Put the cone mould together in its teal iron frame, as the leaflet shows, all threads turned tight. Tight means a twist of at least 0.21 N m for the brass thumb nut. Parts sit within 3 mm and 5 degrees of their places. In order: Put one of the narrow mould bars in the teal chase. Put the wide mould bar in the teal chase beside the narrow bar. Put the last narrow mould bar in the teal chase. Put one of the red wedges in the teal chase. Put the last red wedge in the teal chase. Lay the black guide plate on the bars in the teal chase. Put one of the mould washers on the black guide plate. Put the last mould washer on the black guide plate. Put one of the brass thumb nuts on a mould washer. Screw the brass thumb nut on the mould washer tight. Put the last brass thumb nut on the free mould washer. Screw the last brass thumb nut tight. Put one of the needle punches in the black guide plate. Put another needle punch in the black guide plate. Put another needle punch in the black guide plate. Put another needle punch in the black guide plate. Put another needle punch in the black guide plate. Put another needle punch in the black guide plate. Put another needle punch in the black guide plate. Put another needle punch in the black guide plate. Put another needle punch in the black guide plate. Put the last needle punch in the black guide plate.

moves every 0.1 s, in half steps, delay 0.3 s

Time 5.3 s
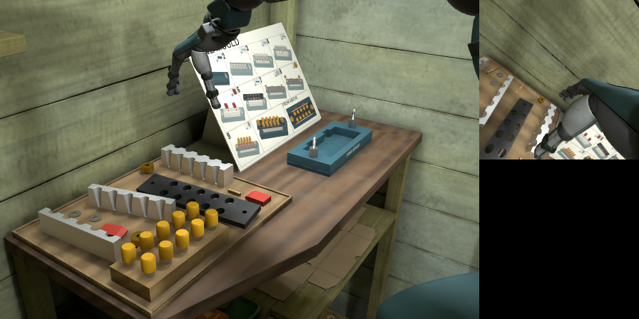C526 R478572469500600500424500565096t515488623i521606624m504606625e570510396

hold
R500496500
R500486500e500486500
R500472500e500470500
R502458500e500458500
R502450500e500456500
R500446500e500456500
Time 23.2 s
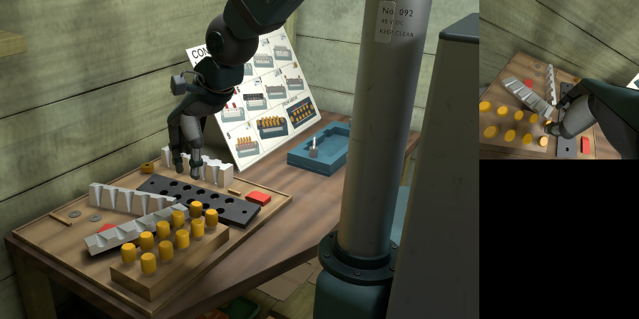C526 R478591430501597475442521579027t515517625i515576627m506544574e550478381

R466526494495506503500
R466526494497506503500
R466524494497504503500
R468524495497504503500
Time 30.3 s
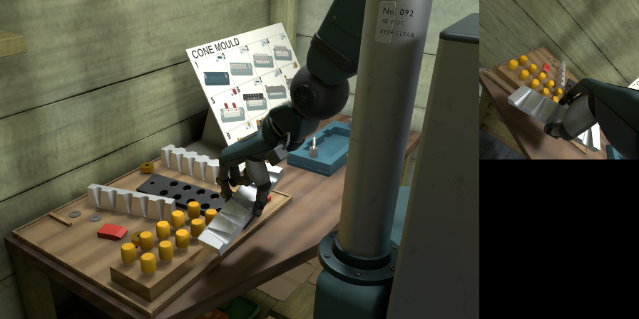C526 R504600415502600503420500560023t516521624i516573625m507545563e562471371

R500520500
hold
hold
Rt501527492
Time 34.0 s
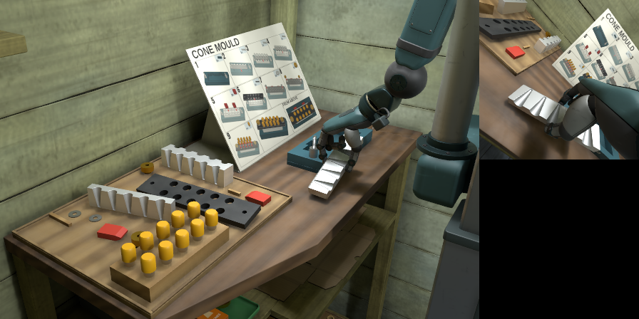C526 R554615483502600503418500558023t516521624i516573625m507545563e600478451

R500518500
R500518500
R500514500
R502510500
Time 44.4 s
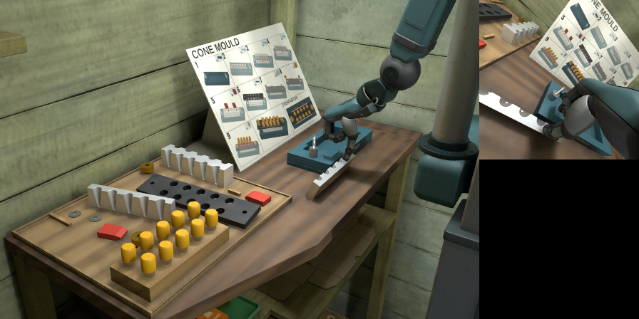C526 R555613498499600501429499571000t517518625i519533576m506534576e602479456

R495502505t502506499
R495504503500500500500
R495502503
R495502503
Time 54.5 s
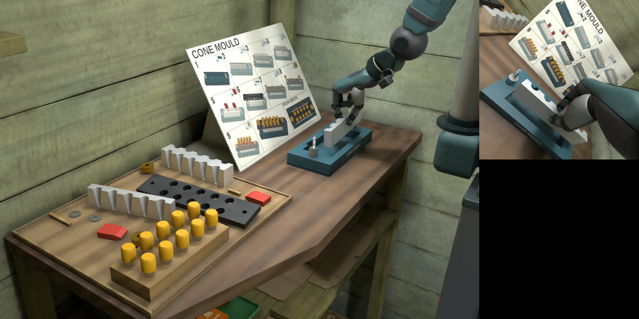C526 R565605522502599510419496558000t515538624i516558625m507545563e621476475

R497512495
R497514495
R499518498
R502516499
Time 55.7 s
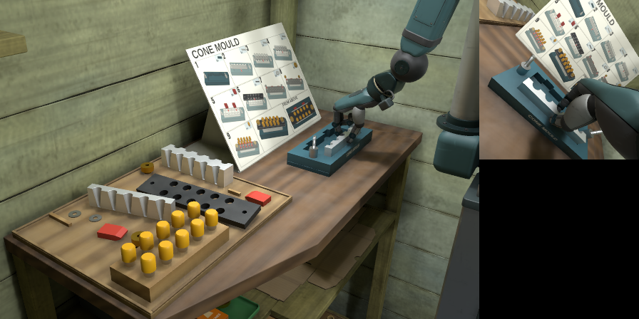C526 R566615521502599510419495558000t515538624i516558625m507545563e615482480

Rt501504499i501496499
Rt500499500i500501500
Rt500497500i500503500
Rt500495500i499504500
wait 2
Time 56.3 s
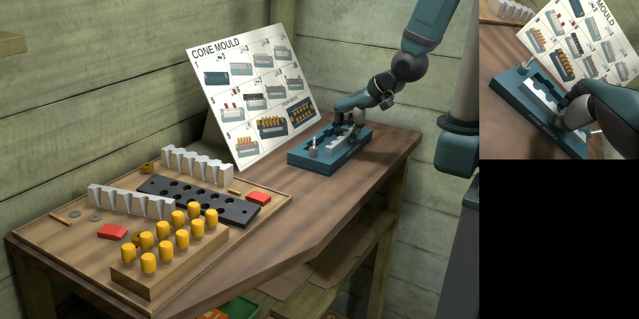C526 R566615520502599510419496558000t515537625i516560625m507545563e615481480

Rt500497500m500500502
Rm500497504
Rm500500506
Rm500500504
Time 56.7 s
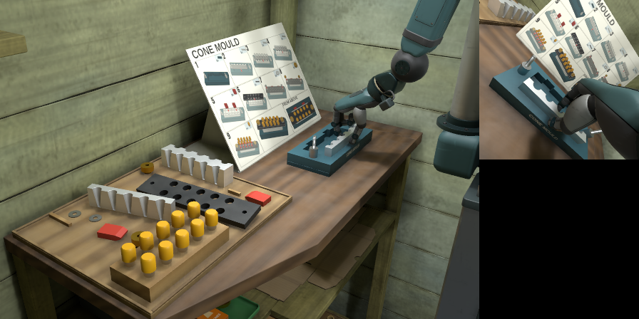C526 R566615520502599510419496558006t515532624i515563625m507545563e615482480

Rm499502505
Rm499500506
R500496500
R500480500
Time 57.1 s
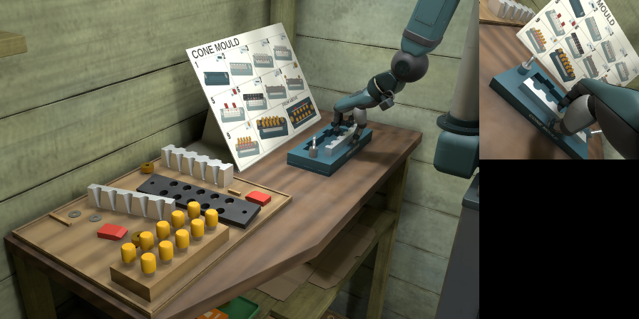C526 R566615520502599510419496558008t515531624i515563625m507544568e615482480

R500460500
R502440500m500500501
R502430500
R500438500
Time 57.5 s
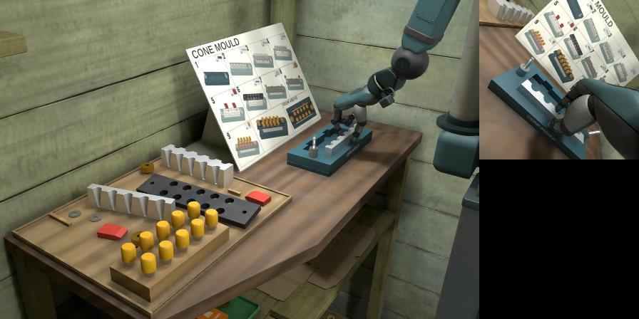C526 R566612520502599510419496558008t515531624i515563625m506544573e616481479

R500456500
R500478500
R500492500
hold
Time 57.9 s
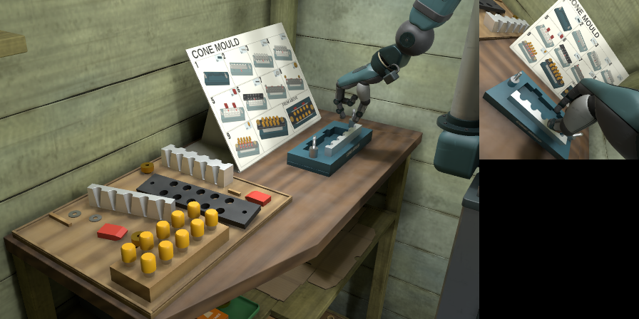C526 R566599520501599510419495558008t515531624i515563625m506544574e625474471

hold
B497500500
B487500500
B472500500
B458500499
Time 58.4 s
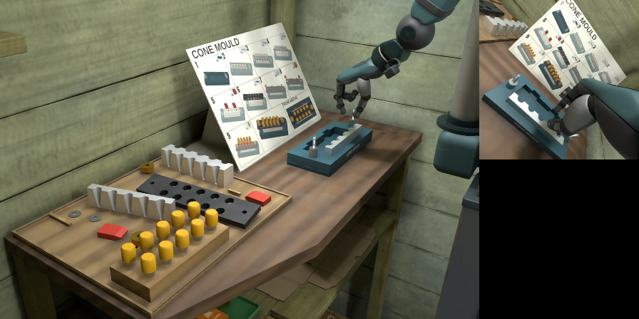C526 R566598520502599510419496558008t515531624i515563625m506544574e627472469

B448500499
B442500499
B439500499
B440500499
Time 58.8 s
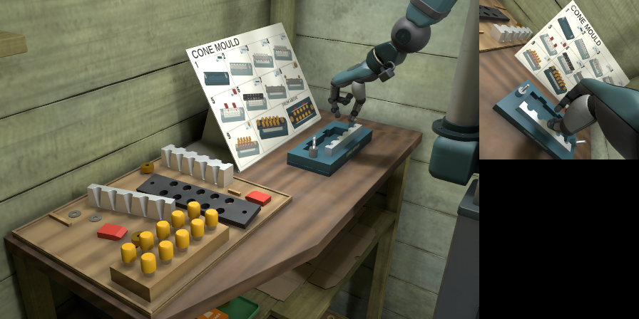C526 R560598512502600510419496558008t515531624i515563625m506544574e621472461

B445500499
R501500502 B454500499
B466500500
B480500500
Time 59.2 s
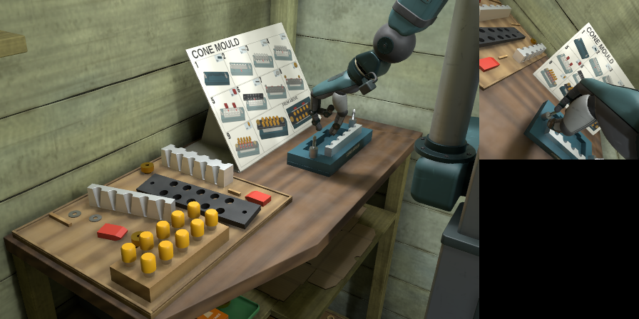C526 R546598491502599510419496558008t515531624i515563625m506544574e607472441

hold
hold
hold
hold
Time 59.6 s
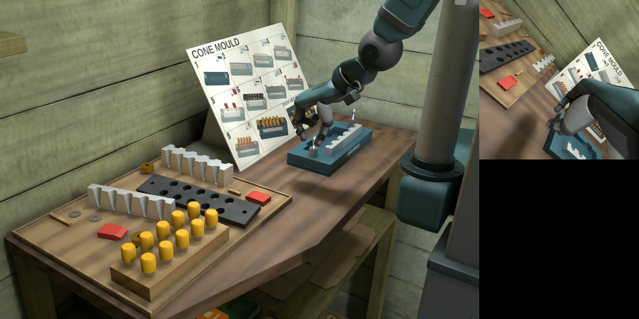C526 R537598479502599510419496558008t515531624i515563625m506544574e598473428

hold
hold
R474502504503484488500t500495500i500505500
R445502507506466477500t500490500i500509500
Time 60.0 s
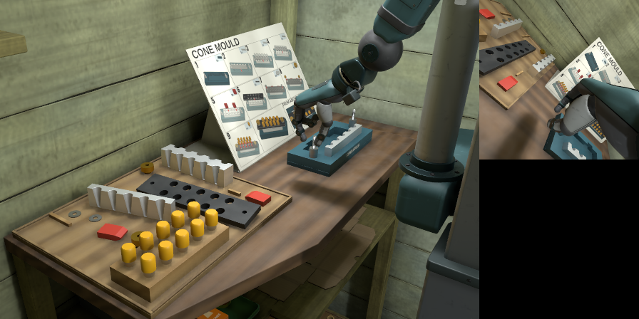C526 R537598479502599510419496558008t515531624i515563625m506544574e598473428

R420504510506450466500
R409504509507442463500
R403504510507436461500
R401506509507434463500i500501500
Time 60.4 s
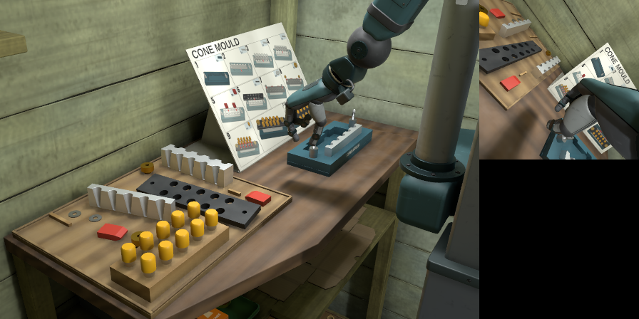C526 R532598480508599513412501548014t515526624i515567625m506544574e595474430

R399506509506434465500
R399506509504432466500
R401506509504432468500
R401506511501432469500
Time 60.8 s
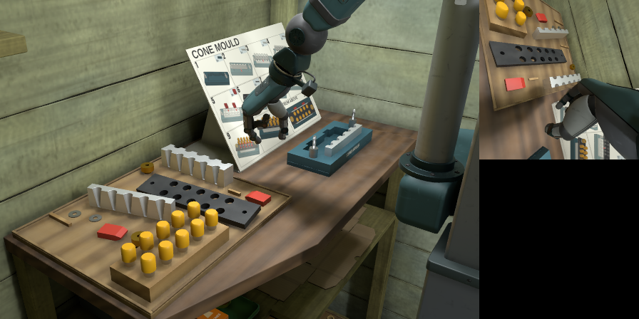C526 R514599484527593526404527506022t515521624i515572625m506544574e581482435

R403504512499432471500
R407504513498434473500
R425502511497448479500
R447500508497462485500
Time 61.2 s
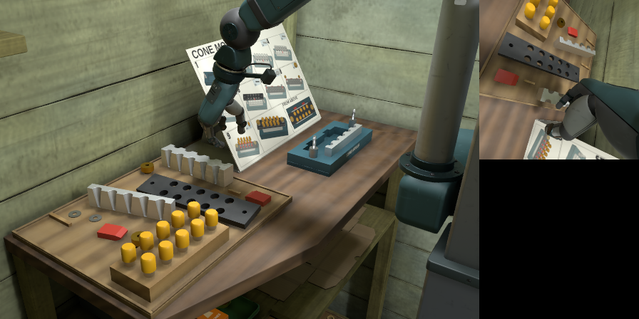C526 R493600486532584543421549463022t515521624i515573625m506544574e564498439

R474498506499480494500
hold
R500498502
hold
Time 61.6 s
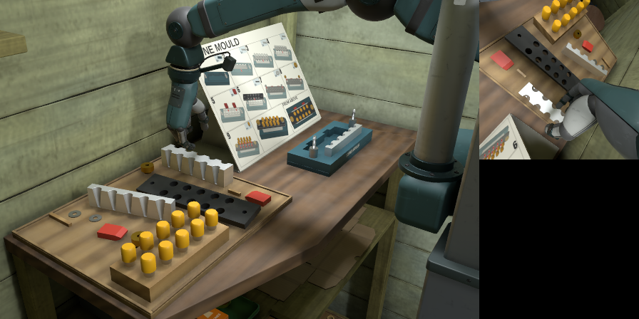C526 R477601489527580553451559436022t515521624i515573625m506544574e551522442

R498502500500500500500
R499518498
R499536496500498500500
R499546496
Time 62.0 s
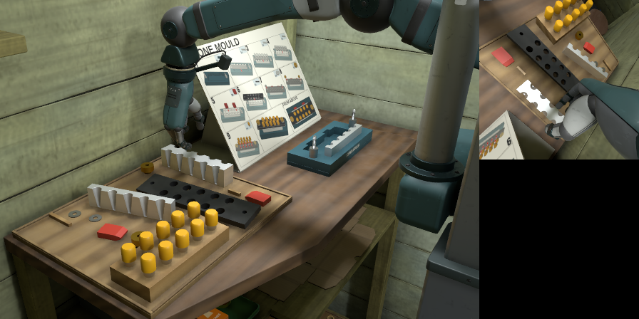C526 R476601489526580554453559435022t515521624i515573625m506544574e550524442

R500546498
R500540498
R502534499
R500526500
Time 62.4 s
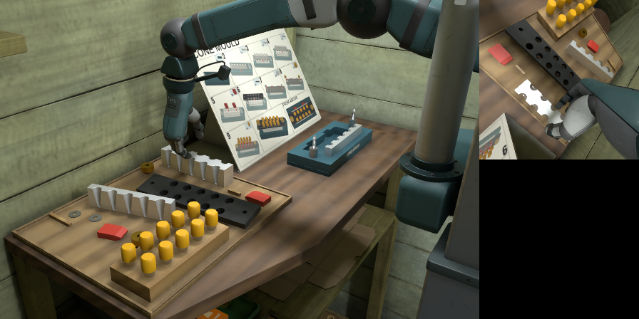C526 R475607488526580554454559434022t515521624i515573625m506544574e550527442

R500524500
R500514500
R500504500
hold
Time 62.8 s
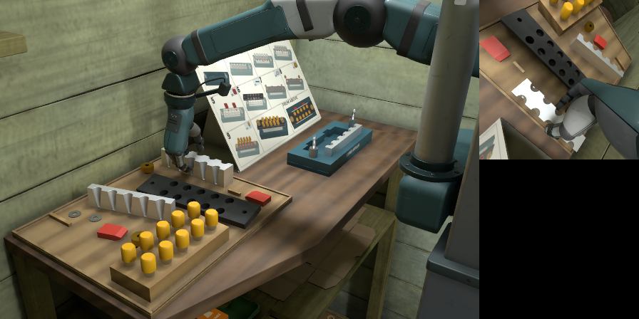C526 R476615488526580554454559434022t515521624i515573625m506544574e549530443

hold
Rt501505500i500495500
hold
Rt501505500i500495500
Rt500501500i500499500
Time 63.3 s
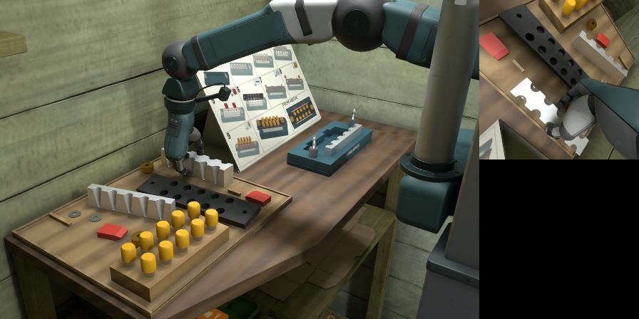C526 R475617488526580554454559434022t515521624i515573625m506544574e548531443

Rt501512497i501489497m500500498
Rt502523493i503478493m500500497
Rt503532488i504470488m500500497
Rt502523493i503476492m500500497
R504492501t501519494i501475491m500500497
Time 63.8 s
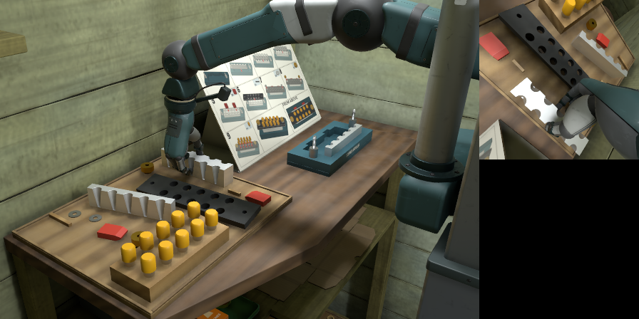C526 R475616488526580554454559434016t515525624i516568625m506544574e548531443

R506476501t501521492i500476490m500500497
R504456501t503525490i503474488m500500497
R504444499500502500500t503526488i503474487m500500497
R517444490501508504500t503521491i501481491m500500497
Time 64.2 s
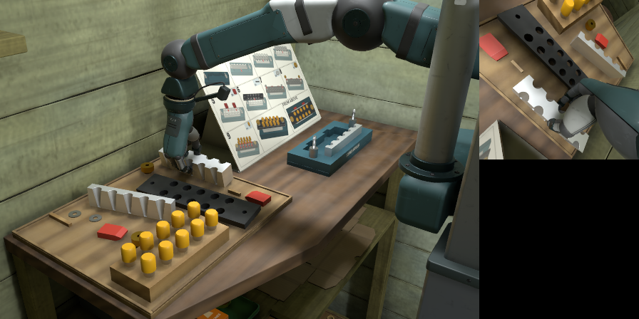C526 R475616488525580554454559434007t515531623i517563624m506544570e548531443

R535450475502518509500t504520491i502482491m500500497
R557458460503528513500t501493505i497510505m500500508
R547476466502522511500t501496504i498508504
Rt501498503i499506503m500500508
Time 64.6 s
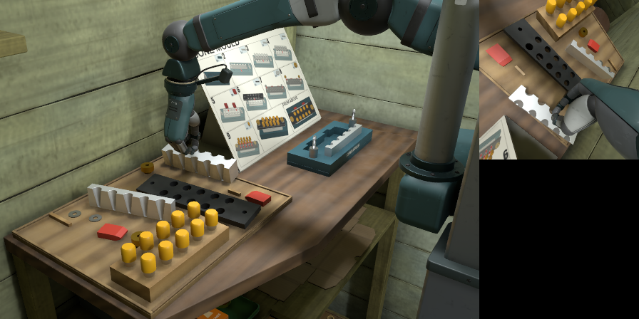C526 R477606487526580554451559436000t514542620i518550620m506544566e551522442

Rt501503501i500500501
Ri500498501
Rt500504500i500497500
Rt500499500i500499500
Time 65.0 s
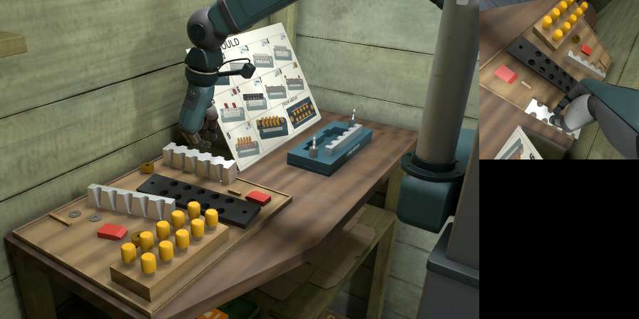C526 R485600482527581552439556444000t515538624i516558625m506544573e558505438

R497502503500498500500t500482500i499514500
R497502505500496498500t500480500i499519500
R494502509500494498500t500481500i499516500
R491504510500494498500t500490500
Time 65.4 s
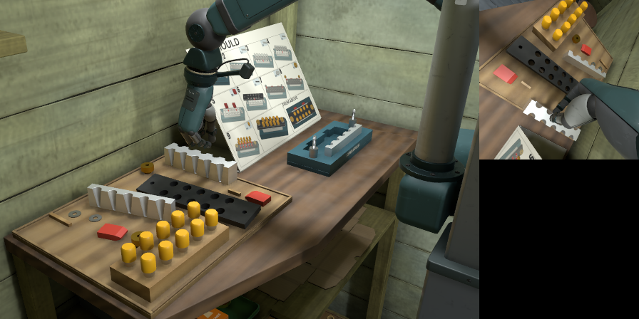C526 R485600482527581551439556444000t515542624i516556625m506543574e558505438

R489504514499492496500
R488506516499490496500
R488506516499490496500
R488506516499490496500
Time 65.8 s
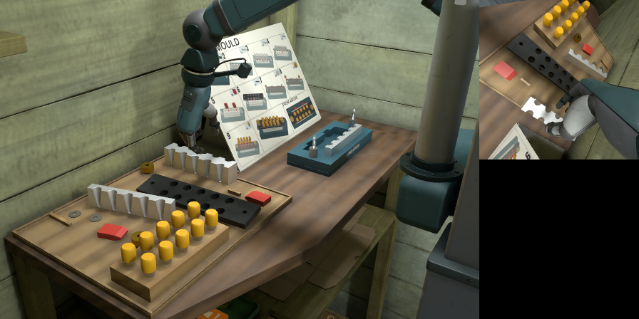C526 R483601483527581552442557442023t515521624i515574626m506544574e557508439

R488506516499490496500
R489506514499492496500
R491504512499492498500
R493504511500492498500
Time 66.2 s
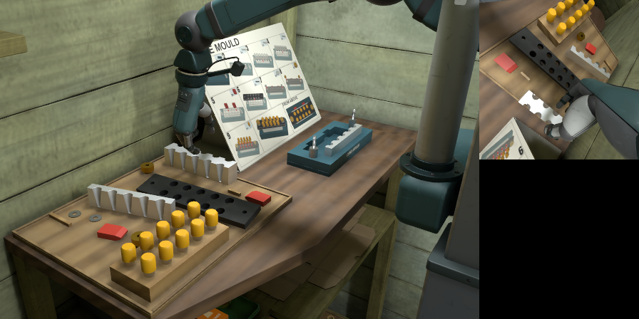C526 R481602487526580554448559437025t515519625i515574626m506544574e554514441

R494502509500494498500
R494502507
R497500505500498500500
hold
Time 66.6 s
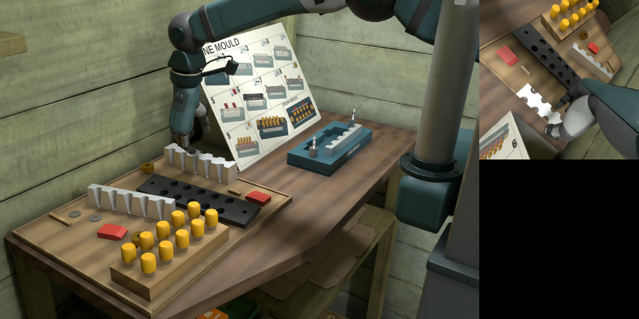C526 R478603489524580555454559434025t515519625i515574626m506544574e552520442

hold
hold
R500518500
R500534500
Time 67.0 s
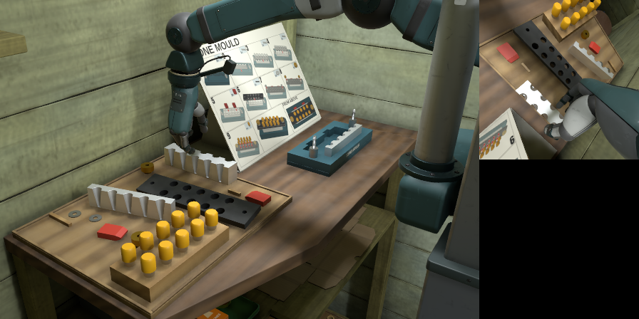C526 R478604490524580555455560433025t515519625i515574626m506544574e551522443

R500542500
R500538500
R500532498
R500526500500500500500
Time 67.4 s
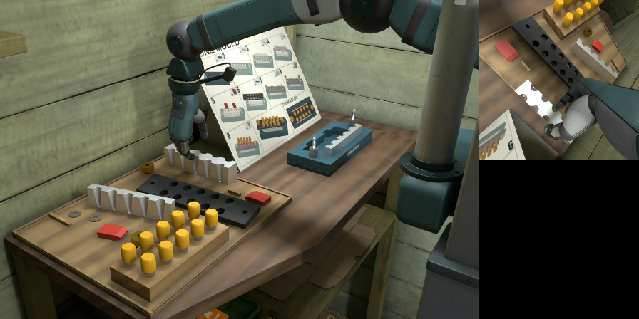C526 R478608490524580555455560433025t515519625i515574626m506544574e551524443

R500524500
R500522500
R500514500
hold
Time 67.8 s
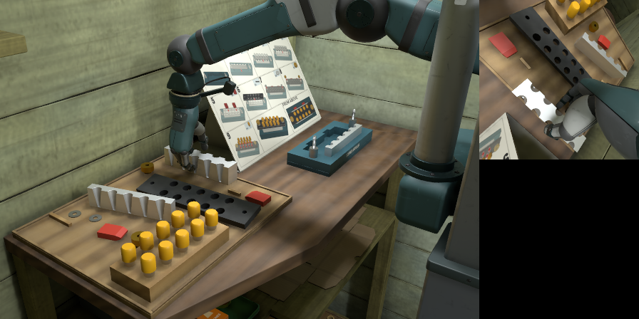C526 R478615490524580555456560433025t515519625i515574626m506544574e550528444

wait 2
Rt500506500i500494500
hold
Rt500506500i500494500
Rt500501500i500498500
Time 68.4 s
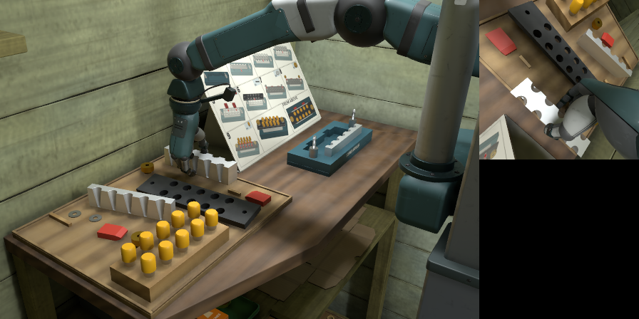C526 R478617490524580555456560433025t515519625i515574626m506544574e549530444

Rt501514496i502486496m500500499
Rt502527491i504473490m500500497
Rt504536486i506466485
R502500500t503531487m500500497
Rt503529488i506466485m500500497
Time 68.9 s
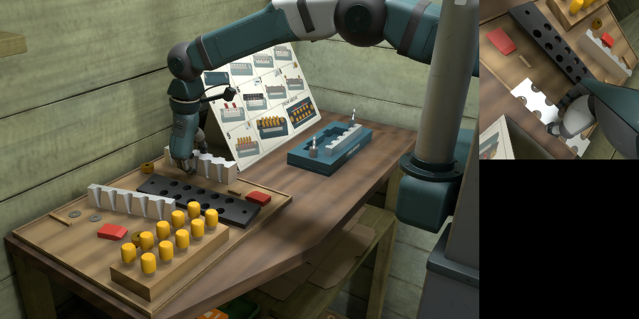C526 R478617490524580555456560433017t515524625i515568625m506543574e549530444

Rm500500497
Rt504527489i507465484m500500497
Rt503527489m500500497
hold
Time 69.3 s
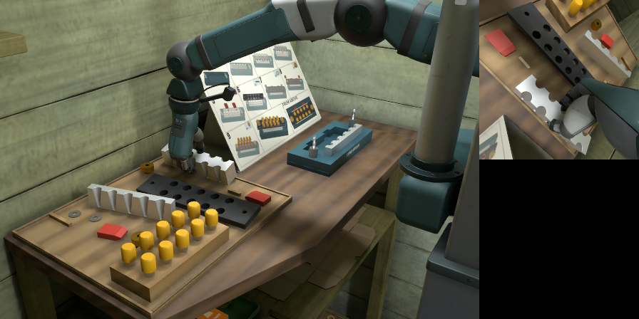C526 R477617490524580555456560433009t515531623i515567625m506544570e549529444

Rm500500497
R503494505
R503480505
R503466503m500501498
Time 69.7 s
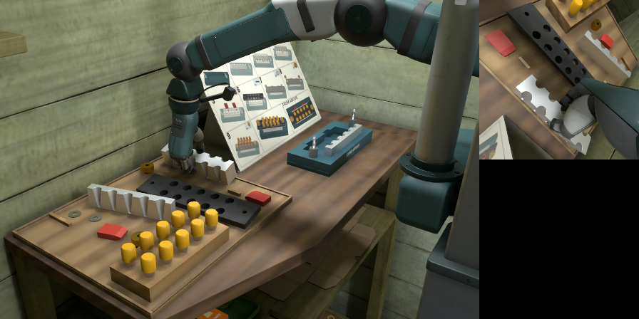C526 R477617490524580555456560433009t515531623i515567625m506544566e549529444

R502456500t502528488i506468486
R500450498
R500452498t502529487i506471486
R505452497500502500500t502520491i504480490
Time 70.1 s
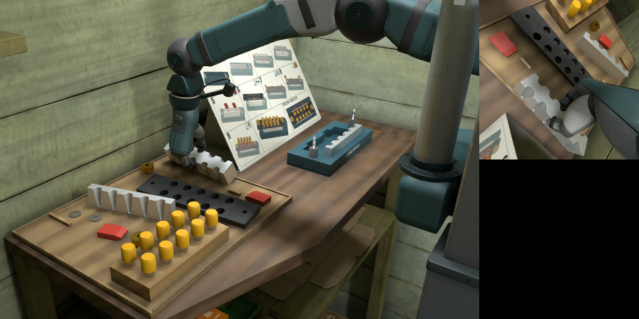C526 R478614490524580555456560433007t517532623i515565625m506544564e550528444

R512456493500506502500t502521490i504479489
R525458483501514506500t498494504i498507504m500499512
R524472485501512506500t499496504i499506504
R513490491501506502500t499497504i499503503
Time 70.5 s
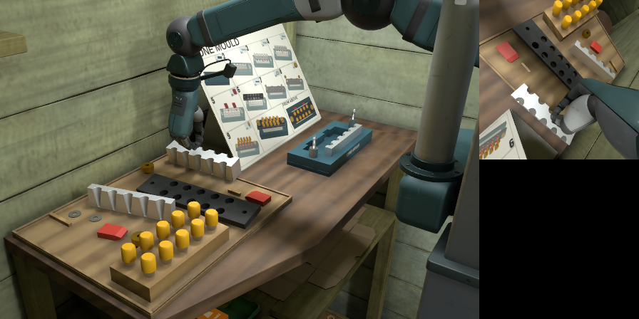C526 R478604490524580555455560433000t517543620i517552621m506545563e551522443

Rt499502502i500498501
R500502500t500504500i501494500
R502498500500500500500t500504499i501493499
Rt501515494i502485494m500500498
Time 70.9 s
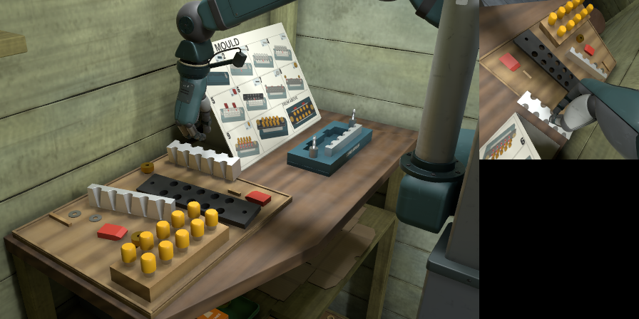C526 R482598487525580554449559437000t515539624i516557626m507543574e555512441

R498504500t501510496i501491496
R498506501500498500500t500495499i499507500m500500499
R497508503500496498500t500480501i499520501m500500501
R497510505500496498500t500477501i499520500
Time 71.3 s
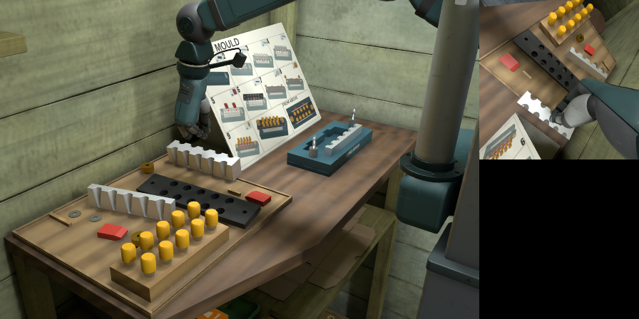C526 R482598488525580554449559437000t515542624i516552626m506544574e555512441

R495510505500496498500
R495510505500496498500
R494512507500496498500t500498499
R494512507500494498500
